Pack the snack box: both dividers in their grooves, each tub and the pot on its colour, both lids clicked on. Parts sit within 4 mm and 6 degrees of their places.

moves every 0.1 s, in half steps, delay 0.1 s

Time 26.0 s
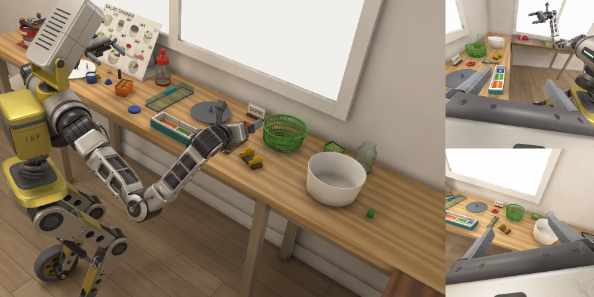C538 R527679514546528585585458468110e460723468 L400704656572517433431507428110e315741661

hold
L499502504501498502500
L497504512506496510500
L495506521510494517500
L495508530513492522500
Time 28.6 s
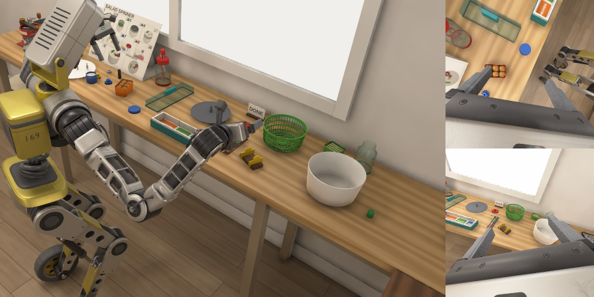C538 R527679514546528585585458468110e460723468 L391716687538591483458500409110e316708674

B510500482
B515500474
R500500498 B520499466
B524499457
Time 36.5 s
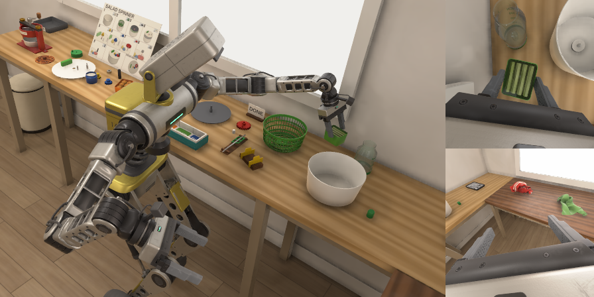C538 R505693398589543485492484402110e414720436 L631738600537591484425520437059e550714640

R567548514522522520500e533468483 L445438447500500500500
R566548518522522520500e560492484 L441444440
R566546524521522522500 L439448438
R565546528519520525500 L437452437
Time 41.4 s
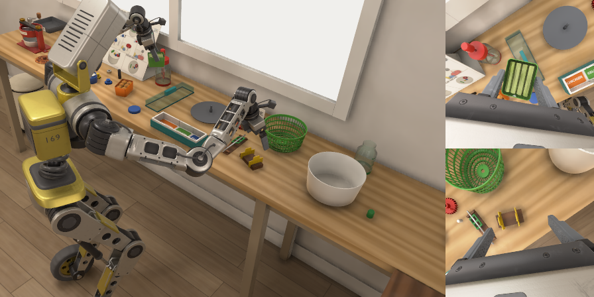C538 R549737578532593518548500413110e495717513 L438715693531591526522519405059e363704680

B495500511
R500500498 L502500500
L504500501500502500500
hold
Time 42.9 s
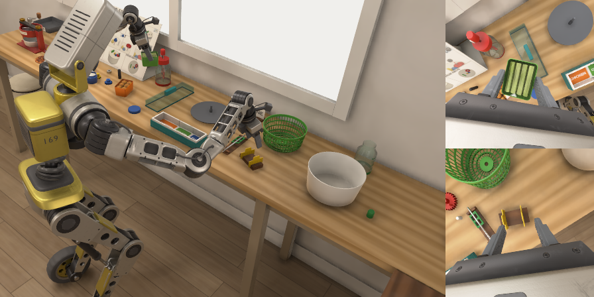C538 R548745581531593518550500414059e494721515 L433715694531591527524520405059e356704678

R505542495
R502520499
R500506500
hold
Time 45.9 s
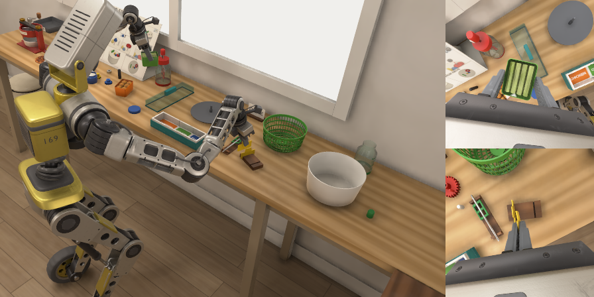C538 R537750587530593522559500419002e493724514 L433715694531591527524520405059e356704678

R395500542500484502500
R398502547500484502500
R401502552500486502500
R404502557500486500500e498498541
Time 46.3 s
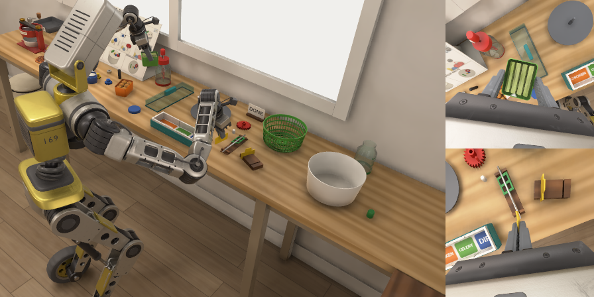C538 R514750597527593524568500426002e491729518 L433715694531591527524520405059e356704678

R408500564500486500500e498492549
R415500570500484500500e491496562
R419506571500484502500e492488560
R427512564501488502500e491486555
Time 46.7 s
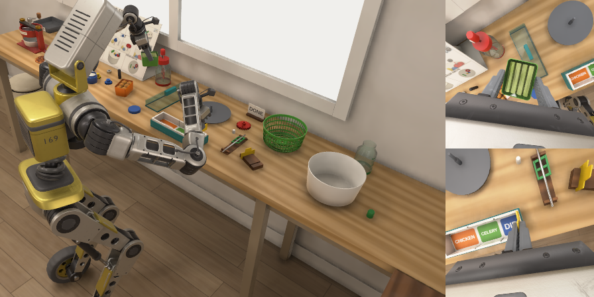C538 R496750609525593527575499433002e489728529 L433715694531591527524520405059e356704678

R447518547502490500500
R468522529500492500500
R486514513
hold
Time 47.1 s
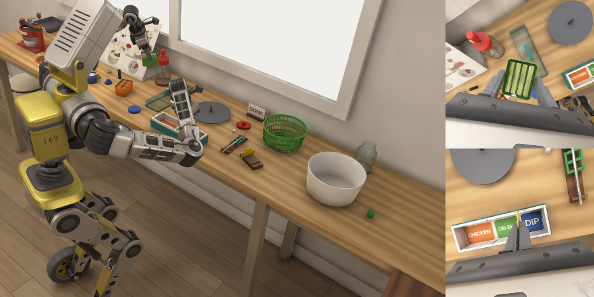C538 R484753620522593528580500439002e487727538 L433715694531591527524520405059e356704678

hold
R500500500
R498504500
R497514497
R497524495502498500500
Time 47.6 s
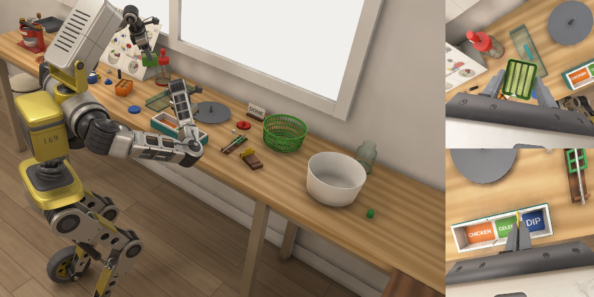C538 R483755620522593529580500440002e487728538 L433715694531591527524520405059e356704678

R499530498
R500532500
R500532500
R500526500
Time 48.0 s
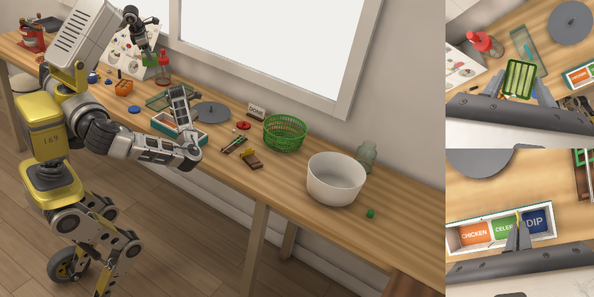C538 R483761620521593529580500440002e486731536 L433715694531591527524520405059e356704678

R500516500
hold
hold
R500502498500500500516
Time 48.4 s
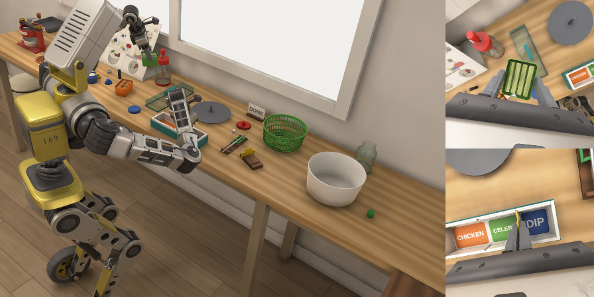C538 R483764620521593529580500440002e486732536 L433715694531591527524520405059e356704678

hold
R500502500
hold
R500490500
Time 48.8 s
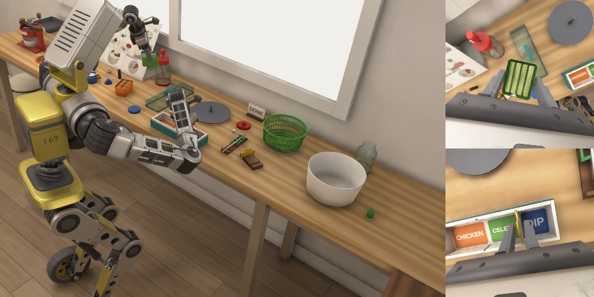C538 R483764620521593529580500440018e486732535 L433715694531591527524520405059e356704678

R500472500
R504458499500502498500
R514456493500504500500
R537462482500508500503
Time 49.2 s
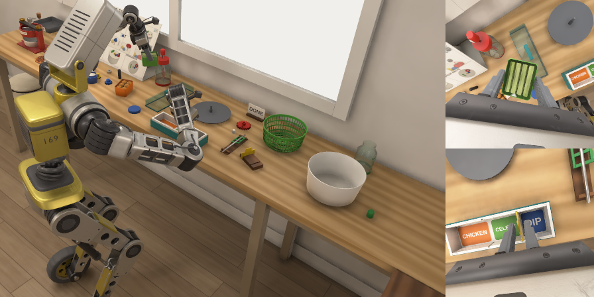C538 R484758619522593529580500440018e487730536 L433715694531591527524520405059e356704678

R570474468500514500500
R588486460500518500505
R593492457500518500500
R593494455500518500505
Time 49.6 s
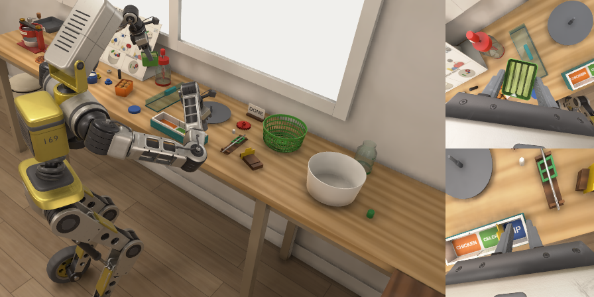C538 R500753612525593527573500431026e490726531 L433715694531591527524520405059e356704678

R596496454500520500500
R597498456500520500503
R595498455500518498500
R593502455500518498500
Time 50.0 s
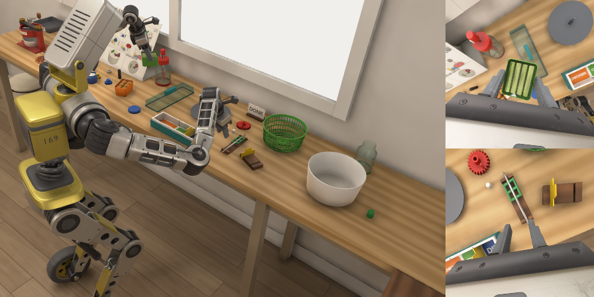C538 R521752602528593523562501421034e492723523 L433715694531591527524520405059e356704678

R589506456500518500500
R574510467500514500500
R551514477500510498500
R526514486499508498500
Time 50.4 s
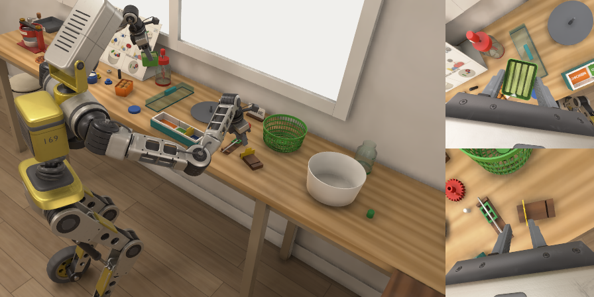C538 R539754594531593519552501415034e494721520 L433715694531591527524520405059e356704678

R510508494
R502502500500500500500
hold
hold
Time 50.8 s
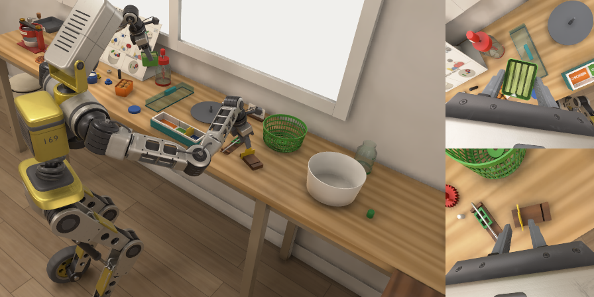C538 R541755593532593518550500413034e494721520 L433715694531591527524520405059e356704678

R505516503500500500492
R511534507500500500484
R513540507
R513538507500498500497
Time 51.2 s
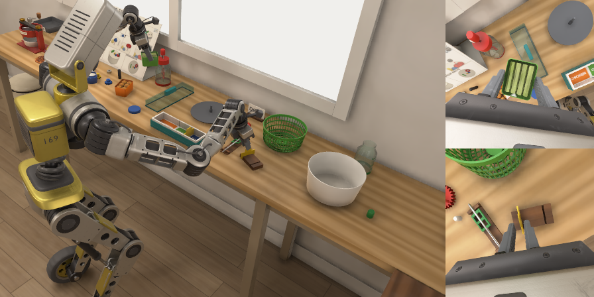C538 R543760594532593518550500413018e493722520 L433715694531591527524520405059e356704678

R511532507
R509524504
R506514501
hold
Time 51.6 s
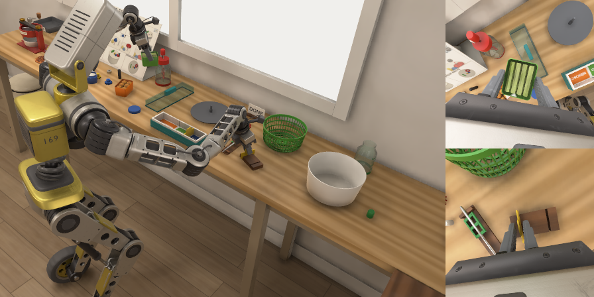C538 R545766595531593519551500414015e492724523 L433715694531591527524520405059e356704678

hold
R500500500500500500485
R500500500
hold
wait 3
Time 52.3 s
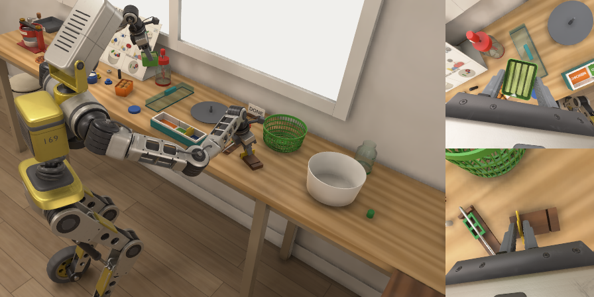C538 R545767595532593519551500414015e492724523 L433715694531591527524520405059e356704678

hold
hold
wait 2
R500480500
R498460501
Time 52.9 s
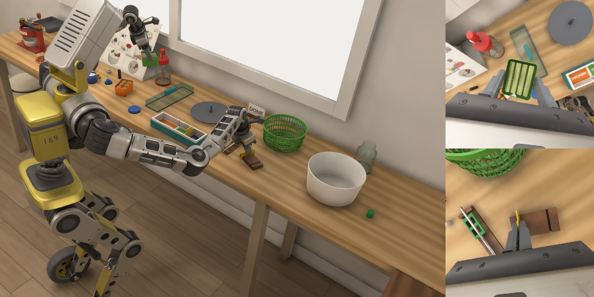C538 R545767595532593519551500414002e492724523 L433715694531591527524520405059e356704678

R488440505500496498500
R474430512500492500500
R451432523500490500500e504486509
R425444535500488500500
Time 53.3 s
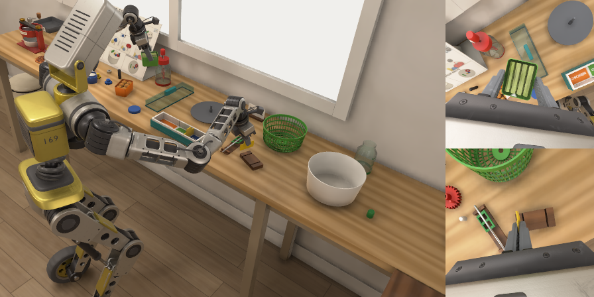C538 R543754596531593520553500415002e494720523 L433715694531591527524520405059e356704678

R411460544500488500500
R406472547500488502500
R404486546500486502500
R402492546500486500500
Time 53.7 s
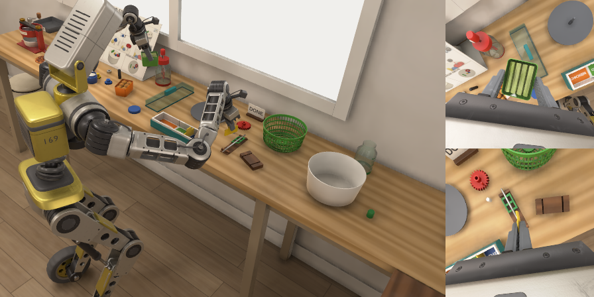C538 R524745605530593523561500421002e493719527 L433715694531591527524520405059e356704678

R402496546500488500500
R402500546500488502500
R402504548500486502500
R402506548500486500500
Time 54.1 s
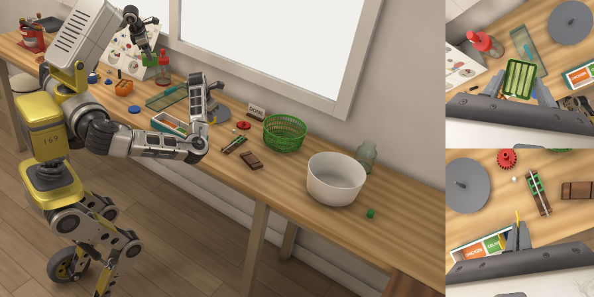C538 R505744614528593525568500426002e491721535 L433715694531591527524520405059e356704678

R402508546500488500500e482494547
R404514546500488500500e480494549
R411524544500488500500e474506547
R421534538500488502500
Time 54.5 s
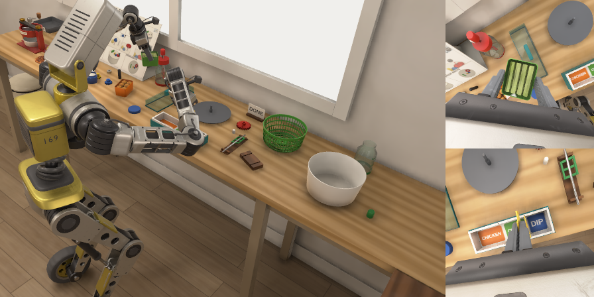C538 R480746626525593528576500434002e486720546 L433715694531591527524520405059e356704678

R444538525501490502500
R472536514502494500500
R490520506
R498506501500498500500
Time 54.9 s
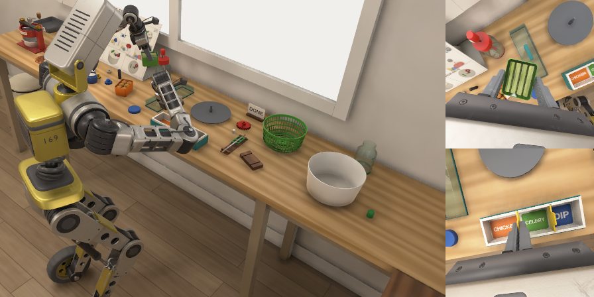C538 R467753632522593530580500440002e482724552 L433715694531591527524520405059e356704678

hold
R500500498
R500502498
R500514498
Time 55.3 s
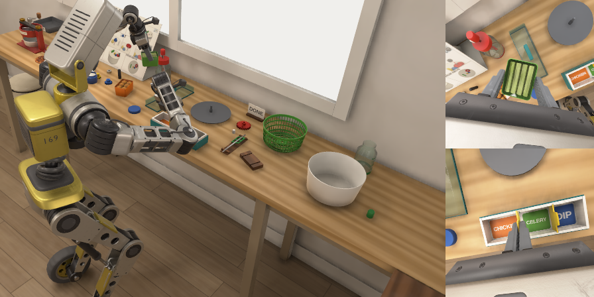C538 R467754632522593530580500441002e481724552 L433715694531591527524520405059e356704678

R502526499498502501500
R502530499
R500532500
R500530500
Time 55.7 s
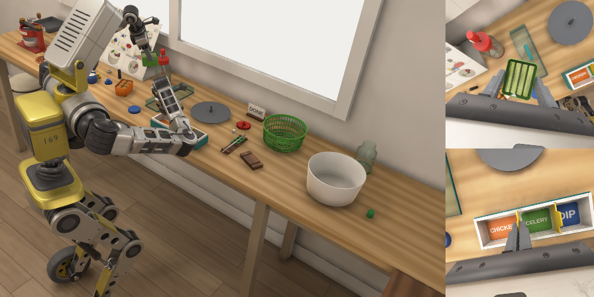C538 R467760632521593529580500440002e481727551 L433715694531591527524520405059e356704678

R500526500
R500516500
hold
hold
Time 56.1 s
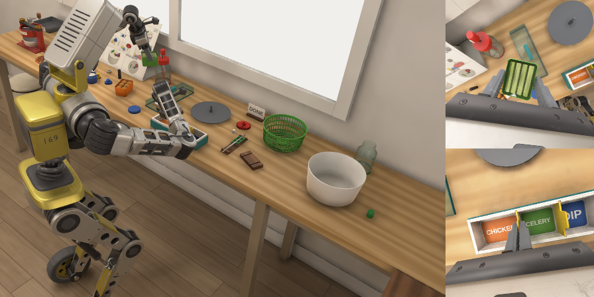C538 R467764632522593529580500440002e480729550 L433715694531591527524520405059e356704678

R500504498500500500516
hold
hold
hold
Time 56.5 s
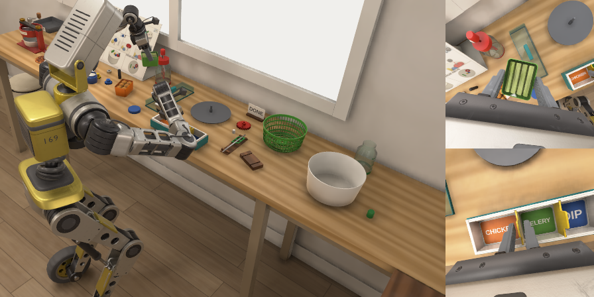C538 R467765631522593529580500440018e481729550 L433715694531591527524520405059e356704678

R500496500 L501500496
R500482500 L510504484500506500500
R500464500 L521510466500512500500
R501452496 L534516445500520500500
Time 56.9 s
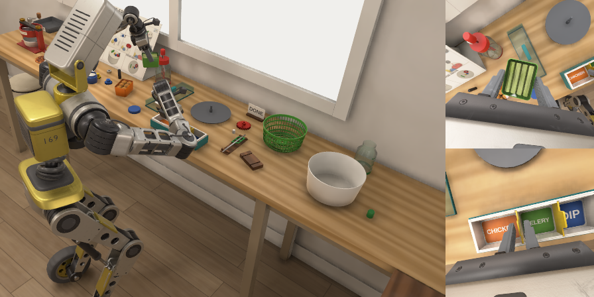C538 R467762631522593529580500440018e481728550 L435716691532591526521520404059e356704678

R507444487 L545522427500526500500
R522444462 L551524418500528500500
R536448437e540470446 L552524414500530500500
R544456420e544466429 L553526412500530500500
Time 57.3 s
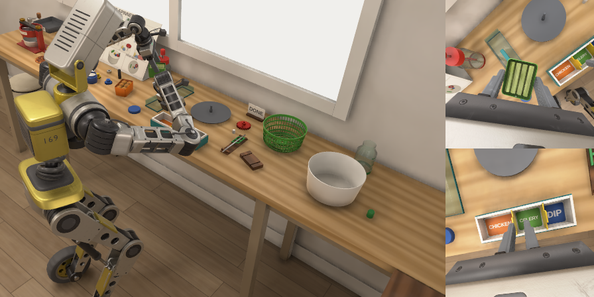C538 R471750626522593529580500440018e484723548 L445721675536591519502520402059e363707677

R546466414e539476417 L552526414500530500500
R548474413e530486413 L552526414500530500500
R550478413e522492409 L552526414500530500500
R549480411e514494409 L550528413500530500500
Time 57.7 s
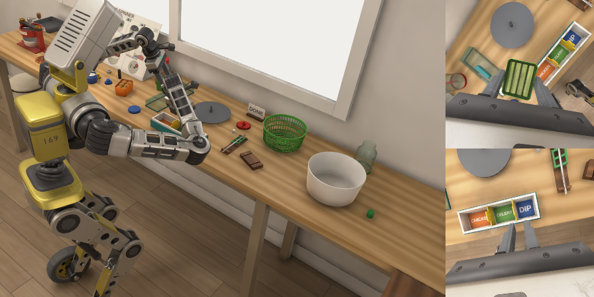C538 R481742607522593530580500440018e493718530 L457727656539591511479520404059e375710675

R549482411 L550530415498530500500
R548484413 L549534417498530500500
R548484413 L547540419500530500500
R548488415 L543546426500528498500
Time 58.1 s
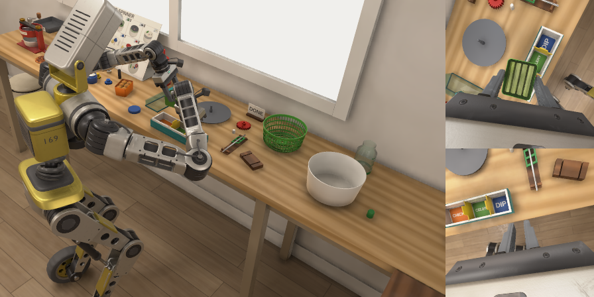C538 R491739589522593530580500440018e495716509 L467733639540592502460519410059e388713670

R544494420 L536548437500526498500
R533502440 L525546459500520500500
R521508464 L512536478500514500500
R510506484 L504520493
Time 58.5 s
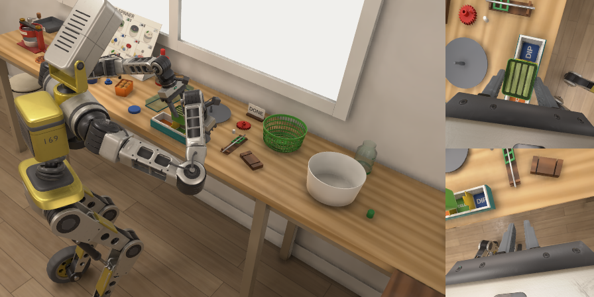C538 R501738572522593529580500440018e492714490 L475745625540592494443520420059e395718664

hold
hold
hold
R500500500 L500518502
L500540502
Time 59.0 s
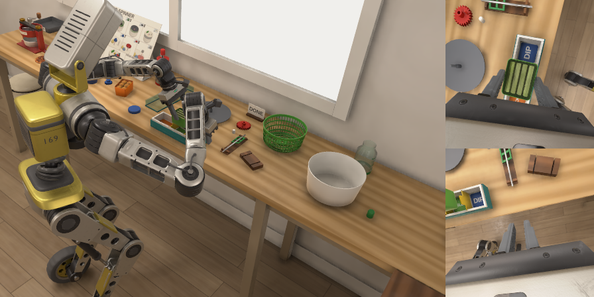C538 R502738571522593529580500440018e491714487 L476746624540591493441520421059e395719664

L500550502
L500548500
L498538500
L500526502
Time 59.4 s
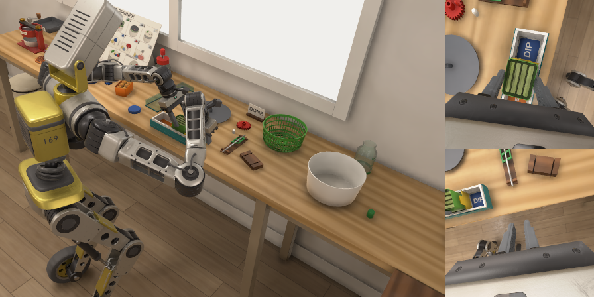C538 R502738571522593529580500440018e491714487 L476756625540591493441520421059e393724663

L500512500
L500504500
hold
hold
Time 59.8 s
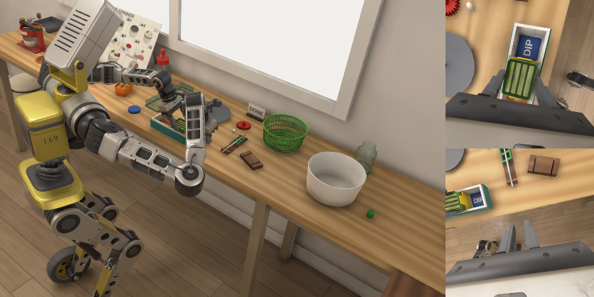C538 R502738571522593529580500440018e491714487 L476759625540591493442520421059e392726663

L500502500500500500515
hold
hold
hold
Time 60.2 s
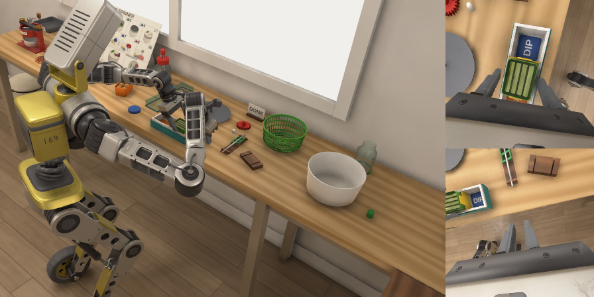C538 R502738571522593529580500440018e491714487 L476760625540591493442520421074e392726663

hold
L500490500
L498470501500498500500
L489462512498488500500
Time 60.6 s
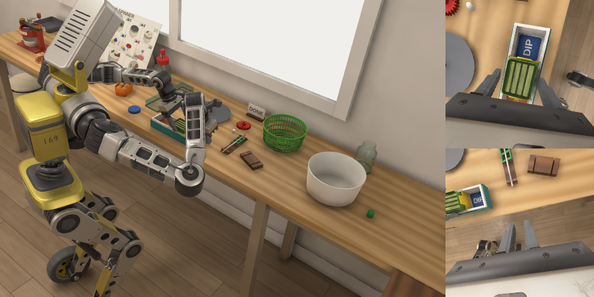C538 R502738571522593529580500440018e491714487 L475759625540591493442520421074e393725663

L472472530496476499500
L459482548496468499500
L454488555496464499500
L451492556496462501500
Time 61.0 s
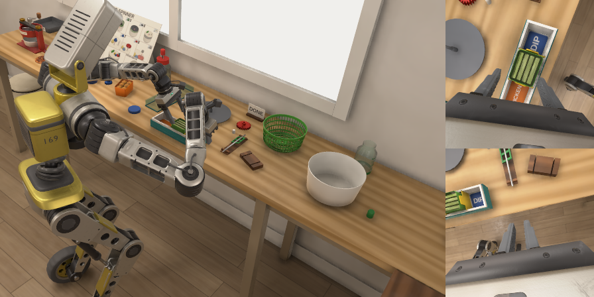C538 R502738571522593529580500440018e491714487 L470752631541591498455518413074e387723667

L449494556496462501503
L449494556496464499500
L449494556496464499500
L449498556496462501500
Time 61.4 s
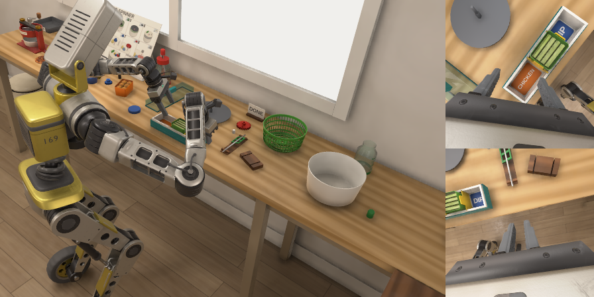C538 R502738571522593529580500440018e491714487 L459751643541591507482515403077e375723672

L449498556496462501503
L449498556496462499500
L449498557496462499500
L449498556494462501500
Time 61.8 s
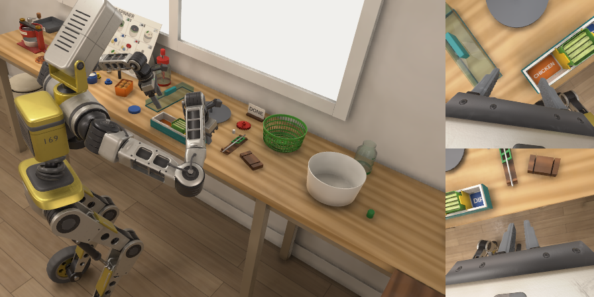C538 R502738571522593529580500440018e491714487 L447750656538591515511512401080e363721674

L447498555494464501503
L447498555496464499500
L447500555496462499500
L447500555496462501500
